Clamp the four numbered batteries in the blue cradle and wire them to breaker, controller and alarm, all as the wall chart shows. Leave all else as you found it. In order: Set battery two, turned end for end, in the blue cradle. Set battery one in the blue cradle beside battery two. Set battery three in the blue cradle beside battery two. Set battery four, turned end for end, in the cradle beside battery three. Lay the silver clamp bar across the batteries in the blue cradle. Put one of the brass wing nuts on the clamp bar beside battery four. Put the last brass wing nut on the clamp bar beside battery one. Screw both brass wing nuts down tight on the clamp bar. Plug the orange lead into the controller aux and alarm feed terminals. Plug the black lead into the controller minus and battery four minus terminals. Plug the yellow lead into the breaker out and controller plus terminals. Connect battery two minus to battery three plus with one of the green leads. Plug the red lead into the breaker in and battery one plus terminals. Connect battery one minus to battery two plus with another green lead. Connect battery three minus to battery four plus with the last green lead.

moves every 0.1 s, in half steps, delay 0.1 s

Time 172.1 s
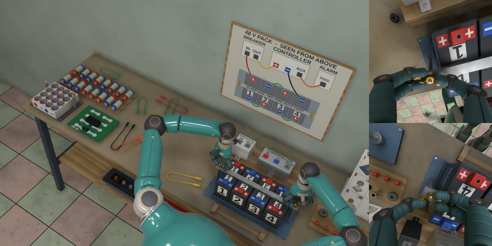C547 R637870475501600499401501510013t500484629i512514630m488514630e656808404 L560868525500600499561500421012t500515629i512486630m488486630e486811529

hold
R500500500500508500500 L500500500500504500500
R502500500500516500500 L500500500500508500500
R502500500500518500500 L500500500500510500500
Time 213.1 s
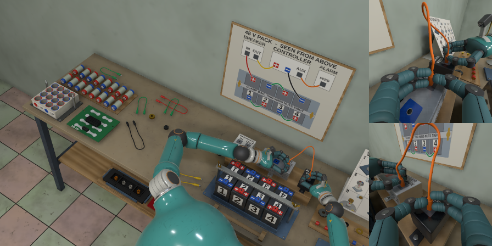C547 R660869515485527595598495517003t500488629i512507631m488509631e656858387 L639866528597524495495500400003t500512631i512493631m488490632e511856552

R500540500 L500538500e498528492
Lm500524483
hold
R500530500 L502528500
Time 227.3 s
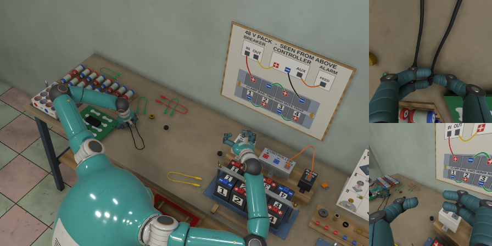C547 R573826536486524596599500514042t500470630i512529630m488529631e577832408 L446902615507595532419524446004t500513630i512493631m488490629e377816577

Lt500479483i500517488
Lt500483488i500516491m500509497
Lt500486491i500514493m500506498
L502500500
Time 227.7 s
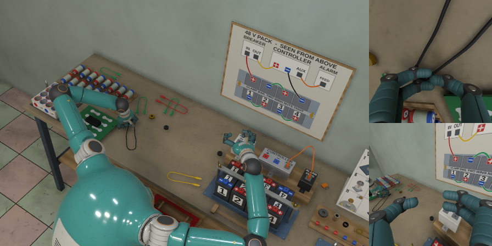C547 R573826536486524596599500514042t500470630i512529630m488529631e577832408 L446903615507595532419524446000t500507628i512494629m488500626e377816577

Lt500487491i500515493
L500500500t500490494i500512495m500503499
hold
Lt500490493
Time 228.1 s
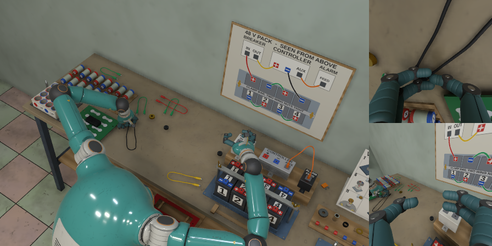C547 R573826536486524596599500514042t500470630i512529630m488529631e577832408 L446903615507595532419524446000t500507629i512494631m488500627e377816577

L500502500i500513494
hold
hold
hold
hold
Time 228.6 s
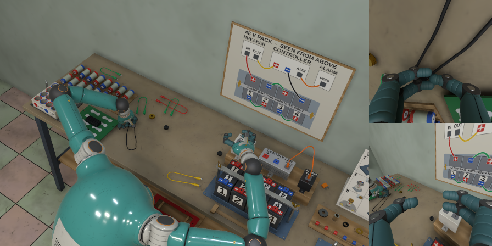C547 R573826536486524596599500514042t500470630i512529630m488529631e577832408 L446903615507595532419524446000t500507630i512494631m488500628e377816577

Lt500489492
Lt500495495i500506496m500498500
Lt500505498i500495498m500488502
Lt500512501i500488500m500482503
Lt500513502i500487500
Lt500510501i500489500m500487502
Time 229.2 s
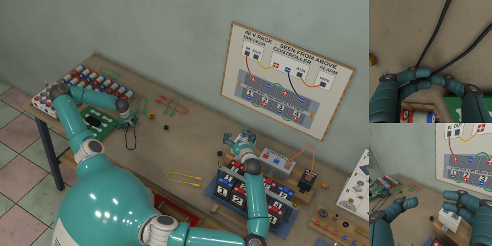C547 R573826536486524596599500514042t500470630i512529630m488529631e577832408 L446903615507595532419524446003t500511628i512490630m488492629e377816577

Li500493500
hold
Li500499500
Lt500502501i500502500m500501500
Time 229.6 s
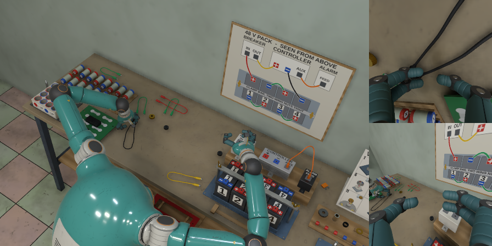C547 R573826536486524596599500514042t500470630i512529630m488529631e577832408 L446903615507595532419524446023t500519629i512479631m488480631e377816577

Li500503500m500502500
L500500500
hold
Lt500501502
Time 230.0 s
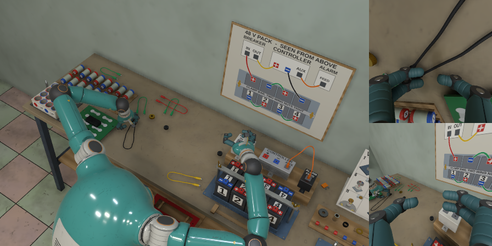C547 R573826536486524596599500514042t500470630i512529630m488529631e577832408 L446903615507595532419524446022t500520629i512481631m488481631e377816577

L500498500
L500490500t500500502
L500482500t500500501
L500468500t500499499
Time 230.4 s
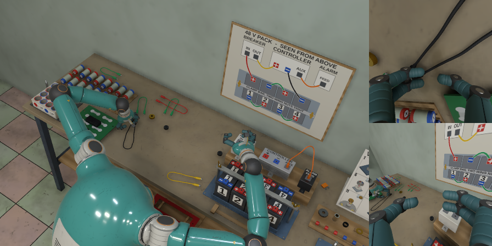C547 R573826536486524596599500514042t500470630i512529630m488529631e577832408 L446902615507595531419524446022t500521631i512481631m488481631e377816577

L500458500t500499499
L500454502t500499499
L500460502
L500476500
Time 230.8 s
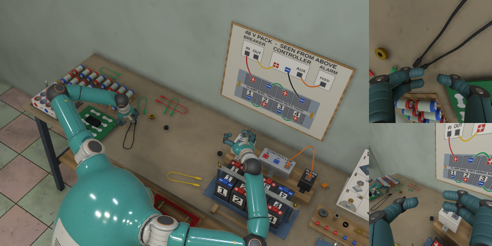C547 R573826536486524596599500514042t500470630i512529630m488529631e577832408 L446893615507595532419524446021t500520630i512481631m488481631e375814575

L500492500
hold
hold
hold
L500500500500486494500
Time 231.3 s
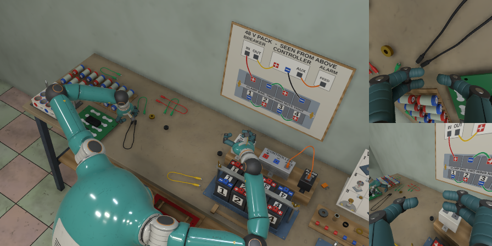C547 R573826536486524596599500514042t500470630i512529630m488529631e577832408 L446890615507595532419524446021t500520630i512481631m488481631e374813574

L502500500498468488500
L502500502496452484500
L502500502494442480500
L504500502494438480500
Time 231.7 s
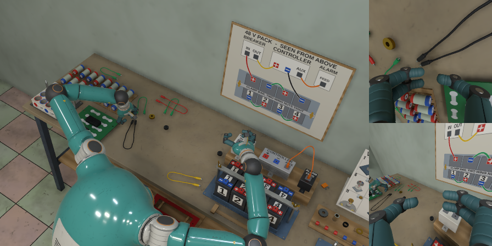C547 R573826536486524596599500514042t500470630i512529630m488529631e577832408 L446890615507595532434528430021t500520630i512481631m488481631e374813574

L504500502494436480500
L502502502492436478500
L500500502492436478500
L502500502492436480500
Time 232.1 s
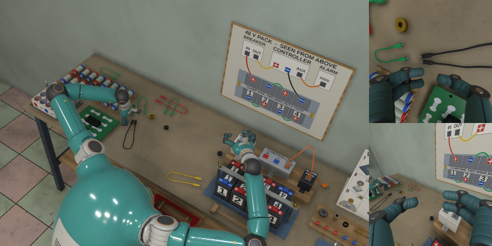C547 R573826536486524596599500514042t500470630i512529630m488529631e577832408 L447890615508595530479531407021t500520630i512481631m488481631e375813575

L504500502492436480500
L502500502492436480500
L502500502490436480500
L502500502490436480500
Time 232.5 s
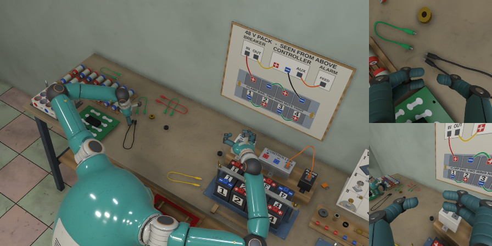C547 R573826536486524596599500514042t500470630i512529630m488529631e577832408 L448890616508596527530524408021t500520630i512481631m488481631e375813575

L502500504490436482500
L502500502488436482500
L502500502488436482500
L502500502488436482500
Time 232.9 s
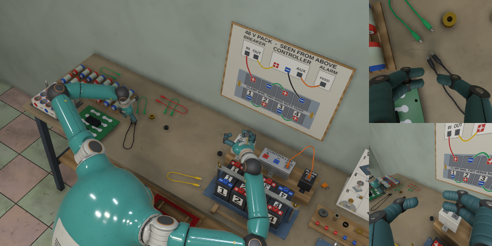C547 R573826536486524596599500514042t500470630i512529630m488529631e577832408 L448890616510597523572509431021t500520630i512481631m488481631e376814576

L502500502488436482500
L502500502488436482500
L502500502486436484500
L502500502486436484500
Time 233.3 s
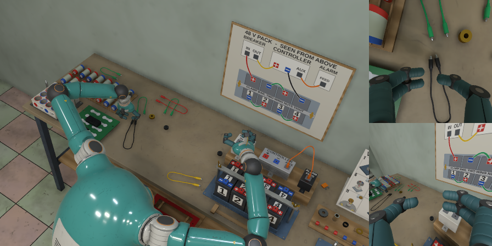C547 R573826536486524596599500514042t500470630i512529630m488529631e577832408 L449890616513597519596493474021t500520630i512481631m488481631e375814576

L502500502486436484500
L500500504484436486500
L500500502484436486500
L502500502484436486500
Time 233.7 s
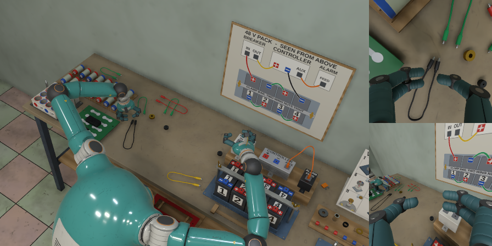C547 R573826536486524596599500514042t500470630i512529630m488529631e577832408 L449890617516598515596481523021t500520630i512481631m488481631e375814576

L502500502484436486500
L502500502484436486500
L502500502484436486500
L502500502482436488500
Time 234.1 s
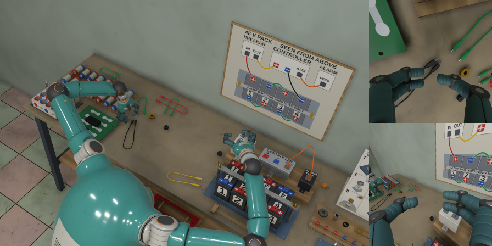C547 R573826536486524596599500514042t500470630i512529630m488529631e577832408 L450890617520597511571478567021t500520630i512481631m488481631e375814575

L502500502482436488500
L502500502482436488500
L500500502482436490500
L500500502480438490500
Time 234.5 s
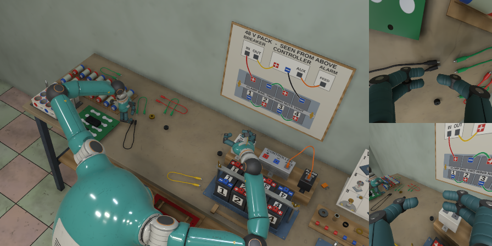C547 R573826536486524596599500514042t500470630i512529630m488529631e577832408 L450890618524597508529485595021t500520630i512481631m488481631e375813575

L502500502480438490500
L502500502482436490500
L502502502482436490500
L502502500480436492500
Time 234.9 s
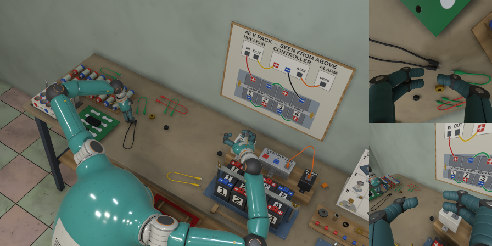C547 R573826536486524596599500514042t500470630i512529630m488529631e577832408 L450890618528596507481499598021t500520630i512481631m488481631e374813575

L502500502480436492500
L502500502480436492500
L502500502480438492500
L502500500484448494500
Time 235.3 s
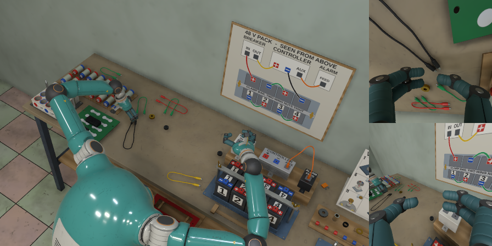C547 R573826536486524596599500514042t500470630i512529630m488529631e577832408 L451890618531595506438515577021t500520630i512481631m488481631e374813574

L500500500488462496500
L500500500492478498500
hold
hold
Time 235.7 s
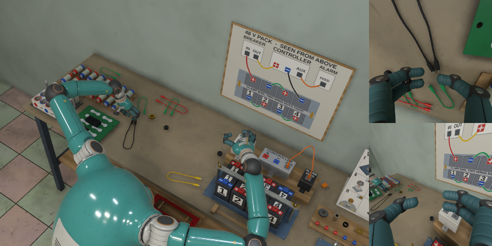C547 R573826536486524596599500514042t500470630i512529630m488529631e577832408 L451890618532594506419524553021t500520630i512481631m488481631e374813574

hold
hold
L500514500
L498528500
L498536498502502500500
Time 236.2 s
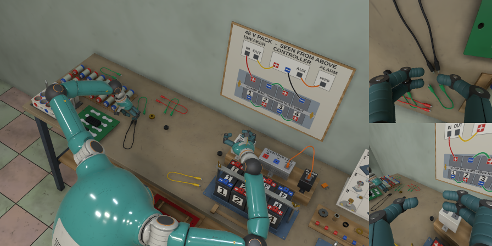C547 R573826536486524596599500514042t500470630i512529630m488529631e577832408 L451891618532594506418524552021t500520630i512481631m488481631e374813574

L498538498
L500532498
L500524500
L500520500
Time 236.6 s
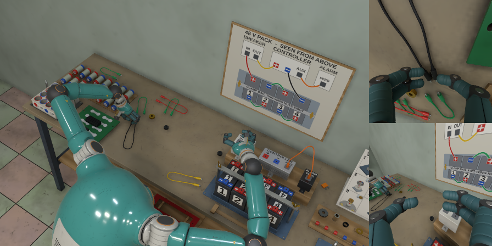C547 R573826536486524596599500514042t500470630i512529630m488529631e577832408 L451899618532594507419524553021t500520630i512481631m488481631e375815576

L500516500
hold
hold
hold
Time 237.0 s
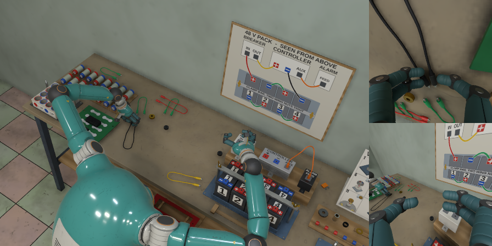C547 R573826536486524596599500514042t500470630i512529630m488529631e577832408 L451902618532594507419524553021t500520630i512481631m488482631e376816577

hold
hold
Lt500495500i500505500m500505500
hold
